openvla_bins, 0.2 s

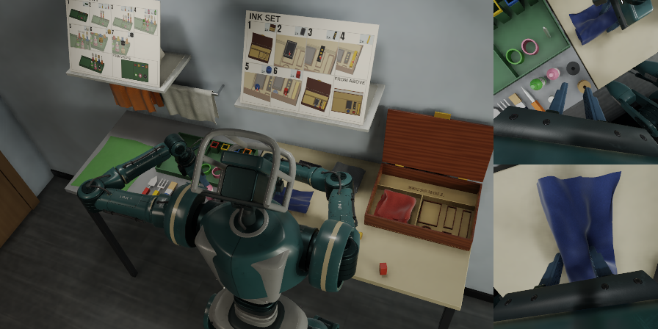R 104 132 1869, 15 65 75, 40 -73 55, 48. L -153 54 1764, 39 57 72, 36 63 -69, 31. Base. Camera 1512, -15 -65 -75

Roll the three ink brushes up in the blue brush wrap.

128 125 124 128 128 128 105 128 128 128 128 128 128 71 128 128 128
